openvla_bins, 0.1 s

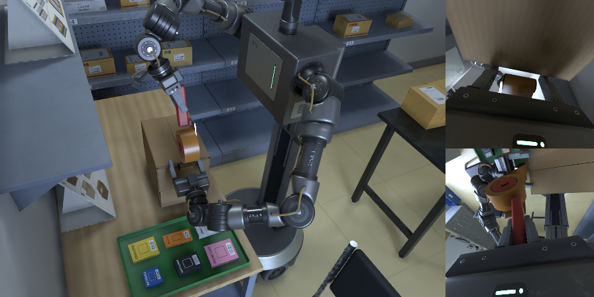R -126 -129 1105, 41 75 52, -35 -39 85, 22. L -135 43 1242, -33 -83 45, -93 20 -30, 84. Base. Camera 1123, 6 -73 -68

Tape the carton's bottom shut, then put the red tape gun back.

128 135 133 130 128 128 0 128 128 128 128 128 128 197 128 128 128
